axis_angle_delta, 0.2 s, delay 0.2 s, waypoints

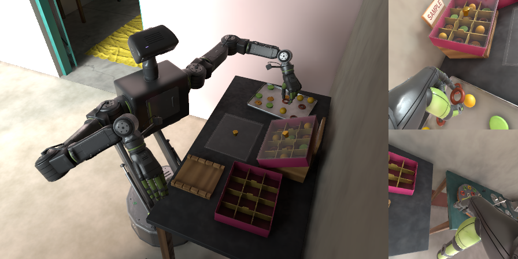R 423 -249 238, 0 0 -100, 100 0 0, 96, tips 15 -12 123, 21 106 124, 4 106 125, -13 107 122, -28 104 102. L 308 613 95, 1 0 -100, -96 29 -1, 21, tips 15 -21 125, 15 -71 125, 6 -44 66, -10 -41 60, -21 -40 54. Base. Camera 985 -504 1053, -58 44 -69, 61 79 -2

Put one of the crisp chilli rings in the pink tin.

right position: 0.0 0.0 0.0; rotation: 0.94 0.34 -0.05 0.1
left position: 3.2 -8.9 4.0; rotation: -0.13 0.02 0.99 2.1; gripper: 0.6; thumb: 0.1 -0.7 -0.1; index: 0.1 0.6 -0.1; middle: 0.0 0.0 0.0; ring: 0.0 0.0 0.0; little: 0.0 0.0 0.0
base: 0.0 0.0 0.0
